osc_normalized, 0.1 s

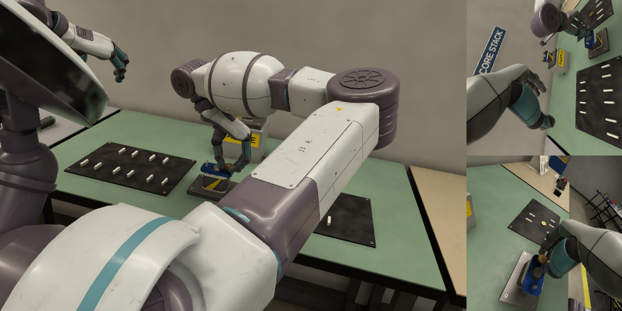R 728 -75 959, 0 2 -100, 2 -100 -2, 13, tips 12 40 152, 33 75 154, 8 72 153. L 685 298 1145, 50 27 -82, -65 74 -15, 68, tips 22 -14 154, 30 -102 155, 6 -102 155. Base. Camera -98 -341 1412, 86 27 -44, 34 -94 9

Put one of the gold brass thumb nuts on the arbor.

[0.000, 0.000, 0.000, 0.001, -0.004, -0.090, 1.00, 0.009, -0.004, 0.003, 0.000, 0.000, 0.000, 0.000, 0.000, 0.000, 0.000, 0.000, 0.000, 0.000, 0.000, 0.000, -0.14, 0.000, 0.000, 0.000, 0.000, 0.000, 0.000, 0.000, 0.000, 0.000, 0.000, 0.000, 0.000]
